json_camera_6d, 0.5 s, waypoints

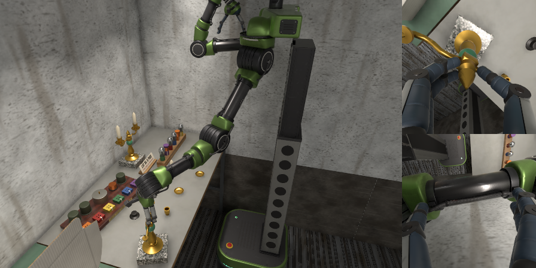R 173 -582 1517, 1 87 49, -96 -13 25, 126, tips 0 -75 146, 12 74 147, -12 74 147. L -216 343 1107, 1 87 49, -46 -43 77, 26, tips 0 21 145, 12 -22 146, -12 -22 146. Base. Camera 1854, -1 -87 -49
{"right": {"position": [0.173, -0.582, 1.517], "rotation": [-0.283, 0.474, -0.834, -0.959, -0.131, 0.251], "gripper": 0.126, "thumb": [0.000, -0.075, 0.146], "index": [0.012, 0.074, 0.147], "middle": [-0.012, 0.074, 0.147]}, "left": {"position": [-0.216, 0.343, 1.107], "rotation": [-0.886, 0.237, -0.399, -0.464, -0.434, 0.772], "gripper": 0.026, "thumb": [0.000, 0.021, 0.145], "index": [0.012, -0.022, 0.146], "middle": [-0.012, -0.022, 0.146]}, "base": [0.000, 0.000, 0.000]}

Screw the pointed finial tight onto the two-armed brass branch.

{"right": {"position": [0.173, -0.582, 1.517], "rotation": [-0.283, 0.472, -0.835, -0.959, -0.131, 0.251], "gripper": 0.126, "thumb": [0.000, -0.075, 0.146], "index": [0.012, 0.074, 0.147], "middle": [-0.012, 0.074, 0.147]}, "left": {"position": [-0.216, 0.344, 1.107], "rotation": [-0.880, 0.240, -0.409, -0.475, -0.433, 0.766], "gripper": 0.021, "thumb": [0.000, 0.021, 0.145], "index": [0.012, -0.019, 0.146], "middle": [-0.012, -0.019, 0.146]}, "base": [0.000, 0.000, 0.001]}
